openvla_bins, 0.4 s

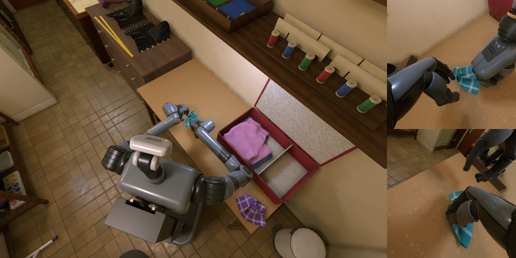R 10 12 1356, 0 47 88, -64 -68 36, 0, tips 16 42 123, 24 51 124, 6 49 123, -13 40 63. L -69 -89 1309, 1 48 88, -56 73 -40, 34, tips 17 -22 123, 26 -72 124, 6 -72 124, -13 -40 67. Base. Camera 1218, 0 -47 -88

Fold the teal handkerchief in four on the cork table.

129 129 128 124 131 127 85 127 112 131 130 144 129 128 140 129 128 128 129 128 128 128 128 128 128 89 128 128 128 128 128 128 128 128 128 128 128 128 128 128 128
